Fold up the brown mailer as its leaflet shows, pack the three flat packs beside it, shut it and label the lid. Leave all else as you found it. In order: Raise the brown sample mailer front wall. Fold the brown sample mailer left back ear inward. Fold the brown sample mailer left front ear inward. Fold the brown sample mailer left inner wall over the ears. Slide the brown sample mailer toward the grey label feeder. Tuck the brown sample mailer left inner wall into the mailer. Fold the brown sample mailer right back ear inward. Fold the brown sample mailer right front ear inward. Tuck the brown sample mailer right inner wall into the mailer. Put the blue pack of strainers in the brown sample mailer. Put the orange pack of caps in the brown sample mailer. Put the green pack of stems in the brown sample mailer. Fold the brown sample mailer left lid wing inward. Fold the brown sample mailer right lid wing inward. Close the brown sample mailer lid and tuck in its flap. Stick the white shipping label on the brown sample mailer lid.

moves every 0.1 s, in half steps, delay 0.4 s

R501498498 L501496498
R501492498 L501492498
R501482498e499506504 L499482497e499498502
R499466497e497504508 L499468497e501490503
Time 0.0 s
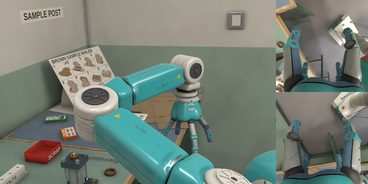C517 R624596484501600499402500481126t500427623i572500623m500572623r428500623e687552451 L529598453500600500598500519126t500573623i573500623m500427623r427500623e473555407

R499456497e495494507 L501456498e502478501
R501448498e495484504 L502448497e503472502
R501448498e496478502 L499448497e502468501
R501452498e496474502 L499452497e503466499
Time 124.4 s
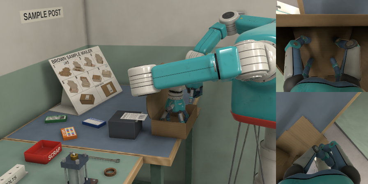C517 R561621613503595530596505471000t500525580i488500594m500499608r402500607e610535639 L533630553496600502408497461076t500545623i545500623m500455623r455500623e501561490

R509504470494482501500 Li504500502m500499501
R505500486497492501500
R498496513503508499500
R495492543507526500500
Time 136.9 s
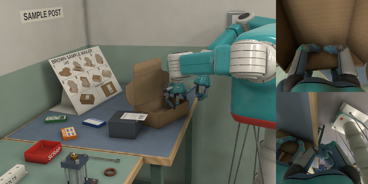C517 R569624610478596482551495414000t500524580i487500595m500500609r398500603e636538653 L542629608497600504400497503016t500516619i514500619m500486619r488500619e537560536

R498526496i497500495 Lt500495498i493501497m499507497r506501497
R498522496t500499504 Lt500494498i493501497m499507497r507501497
R499522497i497500495 Lt500498499i498501499m499502500r502501499
R502522497t500499505e486508495 Lt500497499i497501499m499503499r502501499
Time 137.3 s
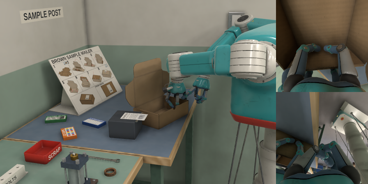C517 R568629610476595479554495416000t500524580i488500595m500500609r398500603e635541653 L542629608497600504400497503016t500516620i514500620m500486619r488500620e537560536

Rt500499503r502500502 Lt500496498i496501498m499504498r504501498
Lt500494497i494501497m499506497r506501497
Rt500499503r502500502 Li493501496m499506497r507501496
Rt500499505r502500502 Li493501497r506501497
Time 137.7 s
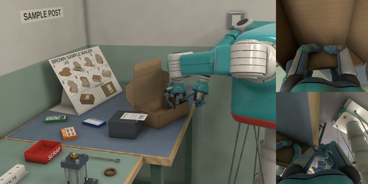C517 R567632609473594477555494416000t500524580i487500595m500500609r396500600e635545653 L542629608497600504400496503015t500515620i513500620m500487619r488500620e537560536

R506516499 Lt500497499i496501499m500503499r503501499
R504520498t500499503r502500502 Lt500501500i500500501m500500501r500500501
R504522498 Lt500502500i502500500m500498500r498500500
R506522499 Lt500503500i503500500m500497500r497500500
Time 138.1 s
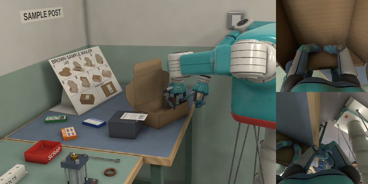C517 R566633609471593475555495416000t500524580i487500595m500500609r395500599e636545653 L542629608497600504400496503015t500515620i513500620m500487619r488500619e537560536

Rt500499505r502500503 Lt500503500i504500500m500496500r496500500
L500498500t500508501i509500501m500491502r490500502
R506514499t500499503r503500503 Lt500509502i511500502m500489503r489500503
R504504498r503500504 Lr489500503
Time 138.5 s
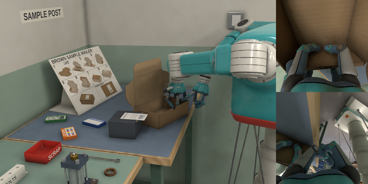C517 R566633609470592475555495416000t500524580i487500595m500500609r395500599e636546653 L542629608497600504400496503018t500517621i515500621m500486620r487500620e537560536

R502492497t500499504 L497496501i506500502m500493502
R502482497 Lt500502501i504500501r495500501
R504466498507500490500r504500504
R508450503510500490500t500499503
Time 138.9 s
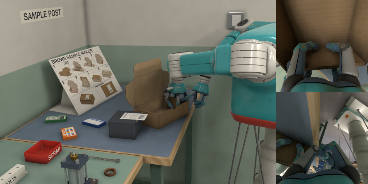C517 R566633609471592475555495416000t500524580i487500595m500500609r395500599e636546653 L542629608497600504400497503035t500525622i523500622m500477622r478500622e537560536

R508452506508500491500 Lm500499500
Rr502500502 L501496498
R503492499t500499505r501500501
hold
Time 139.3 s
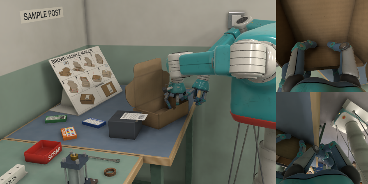C517 R567628609476595478554494416000t500524580i487500596m500500610r399500604e635542653 L542629608497600504400497503043t500528623i528500623m500472623r472500623e537560536

Rt500499503
R501498498 L502496497
R503498495t500499504 L505496493500498500500 B502500497
R504498491 L505498489 B505500494
R506500487500498500500 L505500486 B507500489
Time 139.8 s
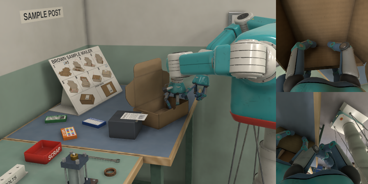C517 R568623609479596481554495416000t500524580i487500596m500500610r402500606e634538653 L542628608497600504400497503043t500528623i529500623m500472623r472500623e537560536

R510498485t500499503 L509498484500498500500 B508500486
R514496480500498500500 L512496479 B510499484
R510498475502496501500 L509496472502496501500 B512498482
R504500473500494500500t500499505 L504498469500494500500 B514498481
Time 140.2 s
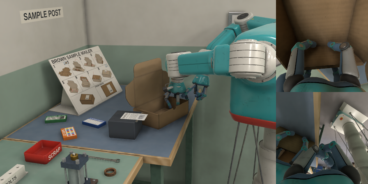C517 R567623609479596481554495416000t500524580i487500596m500500610r402500606e634538653 L542628608497600504400497503043t500528623i529500623m500472623r472500623e535560536

R503498471500492500500 L502498465500492500500 B515497482
R501498467500492500500t500499503 L503498461500492500500 B515496484
R500496464500492500500 L501498457500492500500 B516495485
R498496464500490500500t500499504e474494492 L499498456500490500500 B516494487
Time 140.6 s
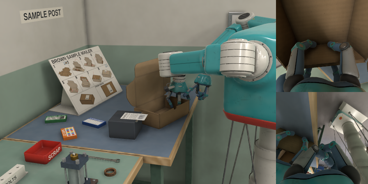C517 R570623610478596482551496414000t500524580i487500595m500500609r402500606e636538654 L544628610496600504400496506044t500528623i529500623m500472623r472500623e526560539

R497498466500490500500 L498498457500490500500 B515493489
R497498466500490500500 L495496458500490500500 B514492491
R498496467500492500500t500499503 L498496460500492500500 B514492492
R498496472500492500500 L499496466499492502500 B513491495
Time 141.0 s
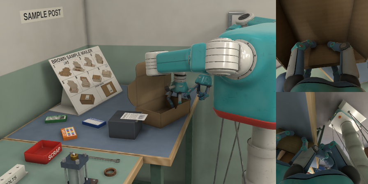C517 R571624611478596482550495414000t500524580i487500595m500500610r402500606e637539656 L545628611497600504400496507044t500528623i529500623m500472623r472500623e515560545

R497498476500494500500 L496498471497494501500 B512490496
R499498480500494500500t500499505 L497498476500494500500 B511490497
R499498484 L501498481 B509489499
R497496491500496500500t500499503 L497496486500496500500 B506489502
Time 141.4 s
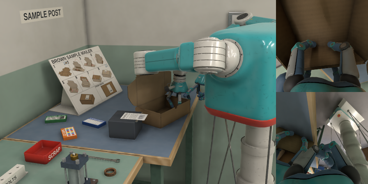C517 R571623610478596482551495414000t500524580i487500596m500500610r402500606e635538657 L545628610497600505400496506044t500528623i529500623m500472623r472500623e504560550

R497496493 L497496491
R499498497
Rt500499505
R503498499 L503496499
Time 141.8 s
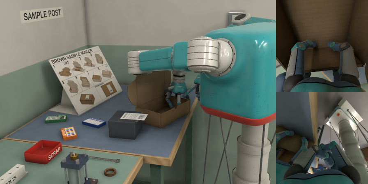C517 R569624610479596482552495415000t500524580i487500596m500500610r402500606e633539658 L543628609496600504400496505044t500528623i529500623m500472623r472500623e499560553

R503498499t500499503
L502498501
Rt500499504
hold
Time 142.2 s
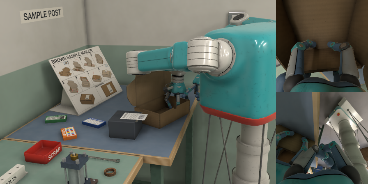C517 R568623609479596481554495416000t500524579i487500595m500500610r402500606e631539658 L542628607496600504400496503044t500528623i529500623m500471623r472500623e498560552

hold
Rt500499503
R501494498t500491517i510500512m500514509r525500515 L500494500t500504500i504500500m500496500r496500500 B500500500
R509480494t500466537i545500527m500535514r564500517 L501480506t500513500i512500500m500488500r487500500
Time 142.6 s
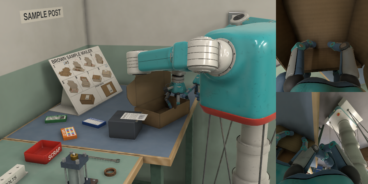C517 R568624609479596481554495416000t500524579i487500595m500500609r402500606e631539658 L542628608496600504400496503044t500528623i529500623m500471623r472500623e498560552

R520462489t500438542i555500526m500542512r552500514 L506456509t500520500i520500500m500480500r479500500
R521456488t500438531i552500515m500541507r526500504 L503416507t500525500i526500500m500474500r474500500
R518458491t500450511i541500504m500533501r498500499 L495386497t500523500i524500500m500476500r476500500
R516454494502506497500t500470501r490500499 L469400460498498499500
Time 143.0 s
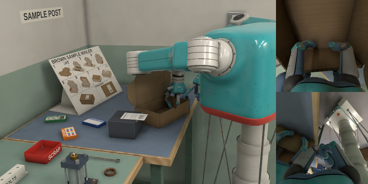C517 R568623609479596481554495416000t500523581i488500597m500501611r405500609e632539658 L542628608496600504400496502045t500529623i529500623m500471623r471500623e498560552

R514450497503514492500m500512499 L442436422497496498500
R504456505505522489500t500492499r496500500 L422470401498494496500
R497464512507528486500t500496500r498500500e483462489 L415490394498494496500
R494468515507530486500t500498500 L415498391495494497500
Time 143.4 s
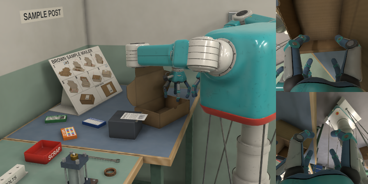C517 R572615607479596481554495416072t500460624i543500623m500546624r450500624e635534659 L542612609496600504400496502095t500555624i553500624m500447624r447500624e497551552

R493470517507530486500i501500500 L415496394495496497500
R493470517509530484500 L413496394497496498500
R493468517509530484500 L409498396498496499500
R493468517507530486500 L405498398500496500500
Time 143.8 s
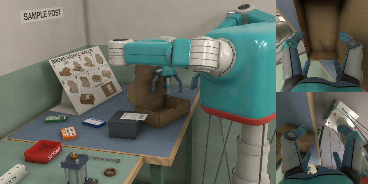C517 R573606609484598488540495408100t500443623i557500623m500557623r443500623e634526657 L527604590498600502400498499110t500562624i561500623m500439623r439500624e480546534

R494472515506528487500 L403498404499496502500e495468366
R498482511504516491500 L391500425499496502500e505470390
L379500454500496500500e510480422
L374502496500494500500e504494476
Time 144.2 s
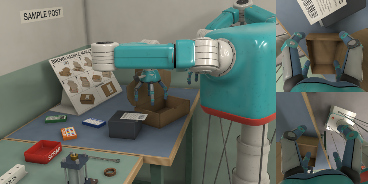C517 R572601612492600496520497402101t500443623i557500623m500557623r443500623e630520655 L510604569500600500400500496110t500562624i561500623m500439623r439500624e470544505

L379504538499494502500
L385506569499494502500
L396514581500494500500
R499498497 L412528590500494500500
